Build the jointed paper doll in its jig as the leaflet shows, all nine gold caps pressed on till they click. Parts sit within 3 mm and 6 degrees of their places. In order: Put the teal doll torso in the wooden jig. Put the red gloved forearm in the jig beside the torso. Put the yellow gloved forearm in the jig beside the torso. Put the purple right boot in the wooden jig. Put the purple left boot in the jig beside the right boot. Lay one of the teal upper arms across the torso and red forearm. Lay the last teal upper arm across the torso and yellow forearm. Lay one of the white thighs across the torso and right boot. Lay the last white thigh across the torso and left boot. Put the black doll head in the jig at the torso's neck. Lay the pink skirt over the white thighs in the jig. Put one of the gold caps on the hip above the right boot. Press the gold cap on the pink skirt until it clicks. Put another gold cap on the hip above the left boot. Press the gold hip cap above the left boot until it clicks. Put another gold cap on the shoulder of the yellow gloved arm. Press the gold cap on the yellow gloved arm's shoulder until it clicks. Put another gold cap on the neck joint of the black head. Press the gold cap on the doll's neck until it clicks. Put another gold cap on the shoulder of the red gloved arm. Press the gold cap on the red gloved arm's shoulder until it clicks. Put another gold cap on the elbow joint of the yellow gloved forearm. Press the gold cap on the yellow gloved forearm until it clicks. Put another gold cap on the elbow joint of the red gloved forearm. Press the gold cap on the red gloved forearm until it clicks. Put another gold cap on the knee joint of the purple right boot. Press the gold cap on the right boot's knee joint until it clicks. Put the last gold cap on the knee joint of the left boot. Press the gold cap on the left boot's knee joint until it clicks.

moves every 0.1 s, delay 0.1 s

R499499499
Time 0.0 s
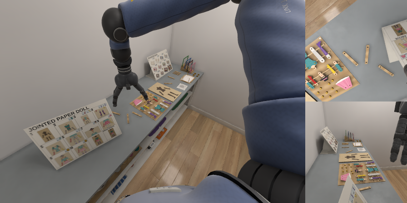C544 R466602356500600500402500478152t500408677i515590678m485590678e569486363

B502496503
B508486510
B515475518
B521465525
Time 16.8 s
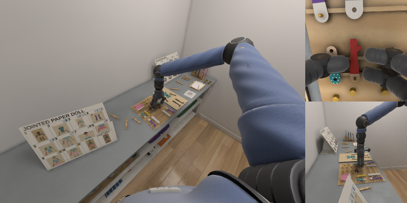C544 R511677416500600500420500440019t500479659i515520660m485520660e597543375

R500503499
R500503499
R500504498
R499503498e498502501
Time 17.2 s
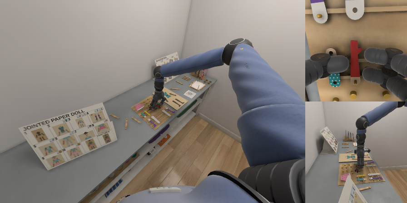C544 R511679416500600500420500440019t500479659i515520660m485520660e597545375

R499502499
R499501499
R500502499
R500498499
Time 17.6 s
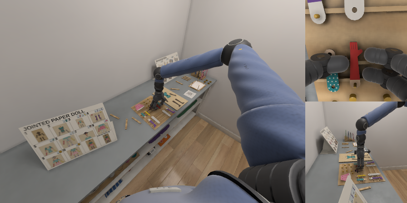C544 R511681416500600500420500440019t500479659i515520660m485520660e597545375

R499498499t500499500
hold
hold
hold
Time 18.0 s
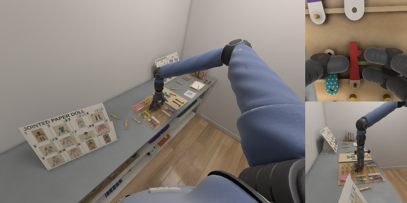C544 R511681416500600500420500440019t500479659i515520660m485520660e597545375

hold
hold
hold
Rt500503500i500497500m500497500
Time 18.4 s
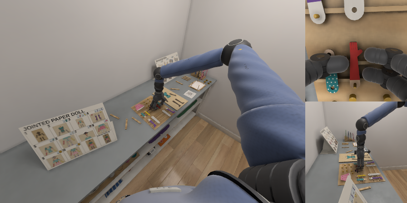C544 R511681416500600500420500440019t500478659i515520660m485520660e597545375

Rt500505500i500495500m500495500
Ri500495500m500495500
Rt500504500i500495500m500495500
Rt500503500i500495500m500495500
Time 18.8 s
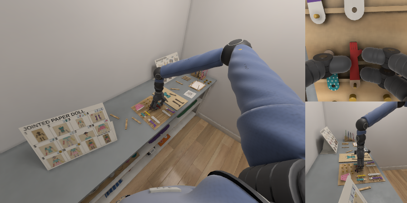C544 R511681416500600500420500440011t500482658i515516660m485516660e597545375

Rt500498500i500499500m500498500
Rt500500498i500498498m500500499
R500499499t500502498i500498498m500499499
Rm500499499
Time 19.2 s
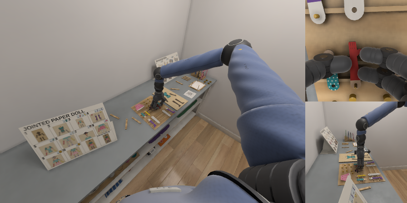C544 R511681416500600500420500440009t500482659i515514660m485513660e597545375

R500494499t500503499i500497499m500498499
R500488499
R506484506500502500500t500503499
R514485516500505500500
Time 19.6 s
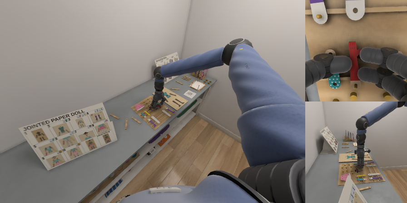C544 R511679416500600500420500440009t500482658i515514660m485513660e598544374

R526489530500511500500
R535495540500516500500e509504497
R537501542500517500500e507507498
R533506537500515500500e502510500
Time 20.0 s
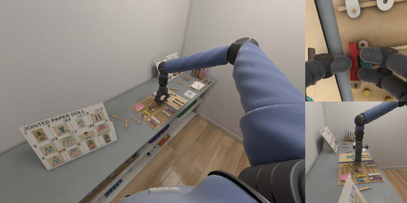C544 R522675428500600500412500453009t500483659i515514660m485513660e602543373

R523510525501510499500
R513511514501505499500
R504508505
hold
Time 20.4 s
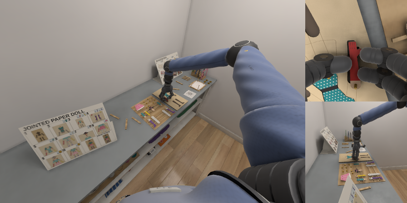C544 R533680440500600499405500467009t500482659i515514660m485513660e603547373

hold
R499498498501500500500
hold
R500498499
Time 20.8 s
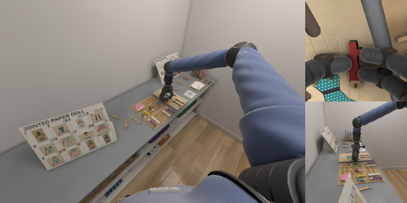C544 R533680440500600500405500467009t500483659i515514660m485513660e603547373

R499500500500501500500
R499502500500503500500
R498501499500503500500
hold
